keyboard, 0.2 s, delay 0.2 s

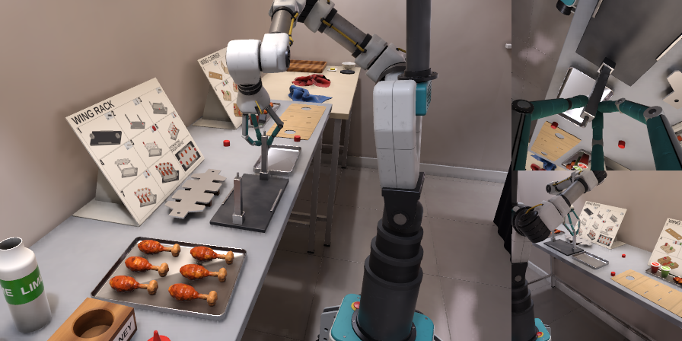R 16 419 1080, 15 87 47, -97 3 25, 8, tips 0 -19 199, 3 4 199, -5 4 197. Base. Camera 1399, 0 43 90, 100 0 0

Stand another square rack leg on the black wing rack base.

> f3 x4 thumb 0 -16 5 index 17 11 8 middle -14 9 6
